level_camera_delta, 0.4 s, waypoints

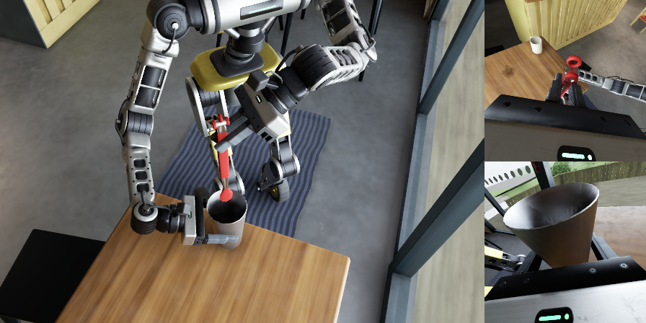R -32 862 461, 95 29 10, 11 0 -99, 82. L -43 548 459, -77 57 -28, -35 0 94, 14. Camera 1709, 0 80 60, 100 0 0

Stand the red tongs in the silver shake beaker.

R500500500500500500490 L497563500501501498486
